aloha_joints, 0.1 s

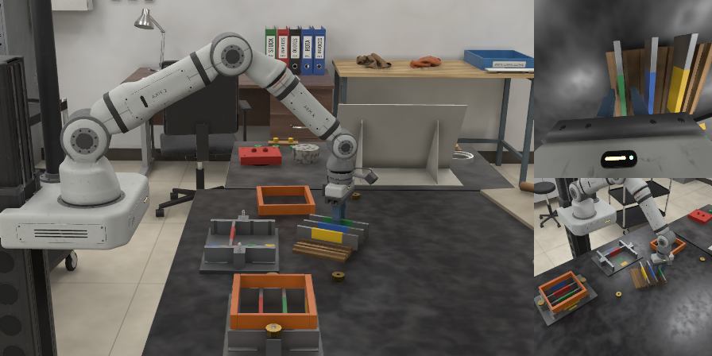R joints -10 56 79 0 45 33, 690 118 37, 0 0 -100, -39 -92 0, 28. Torso joints 534. Base. Camera 543 -1612 719, -3 95 -31, 100 3 1
[-0.183, 0.981, 1.377, 0.006, 0.785, 0.576, 0.25, 0.534, 0.000, 0.000, 0.000]

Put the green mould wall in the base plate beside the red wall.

[-0.183, 0.980, 1.378, 0.006, 0.785, 0.576, 0.00, 0.534, 0.000, 0.000, 0.000]
